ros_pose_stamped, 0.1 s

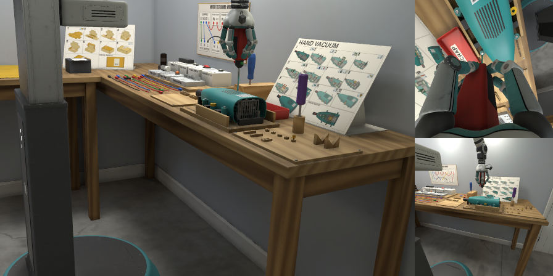R 521 -192 1062, 2 0 -100, -17 99 0, 37, tips 0 -30 145, 21 -8 145, 13 20 145, -18 18 145, -30 -12 146. Base. Camera -278 -1449 1179, 47 84 -27, 88 -47 4
pose: {position: {x: 0.5207, y: -0.1919, z: 1.0616}, orientation: {x: -0.083, y: 0.997, z: -0.001, w: 0.008}}
gripper: {position: 0.0371}
thumb: {thumb_x: 0.0000, thumb_y: -0.0300, thumb_z: 0.1451}
index: {index_x: 0.0206, index_y: -0.0080, index_z: 0.1450}
middle: {middle_x: 0.0135, middle_y: 0.0202, middle_z: 0.1450}
ring: {ring_x: -0.0178, ring_y: 0.0181, ring_z: 0.1447}
little: {little_x: -0.0300, little_y: -0.0121, little_z: 0.1458}
base: {forward: 0.0000, left: 0.0000, turn_left: 0.000}

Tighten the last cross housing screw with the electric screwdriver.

pose: {position: {x: 0.5194, y: -0.1907, z: 1.0530}, orientation: {x: -0.083, y: 0.997, z: -0.001, w: 0.008}}
gripper: {position: 0.0222}
thumb: {thumb_x: -0.0020, thumb_y: 0.0145, thumb_z: 0.1111}
index: {index_x: -0.0247, index_y: -0.0020, index_z: 0.1038}
middle: {middle_x: -0.0070, middle_y: -0.0152, middle_z: 0.1129}
ring: {ring_x: 0.0090, ring_y: -0.0219, ring_z: 0.1005}
little: {little_x: 0.0255, little_y: 0.0089, little_z: 0.0843}
base: {forward: -0.0001, left: -0.0002, turn_left: 0.000}
